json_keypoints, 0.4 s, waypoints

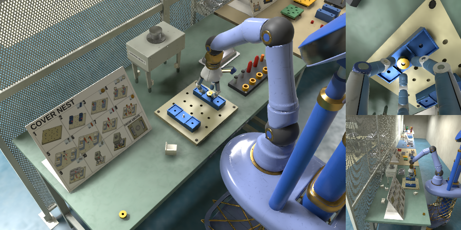R 444 -93 72, 0 0 -100, -30 96 0, 34, tips 0 -25 146, 22 13 147, -21 12 146. Base. Camera -164 778 1146, 45 -47 -76, -72 -69 0
{"arm": {"points": [444.3, -92.3, 191.9, 452.1, -118.5, 71.9, 436.0, -66.8, 71.8], "thumb": [0.0, -25.4, 146.4], "index": [21.6, 12.8, 146.8], "middle": [-21.5, 12.3, 146.4]}, "base": [0.0, 0.0, 0.000]}

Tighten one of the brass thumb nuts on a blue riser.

{"arm": {"points": [444.4, -92.4, 188.2, 469.2, -102.3, 68.0, 418.5, -82.2, 68.3], "index": [21.7, 12.0, 146.6], "middle": [-21.8, 12.5, 146.5]}}
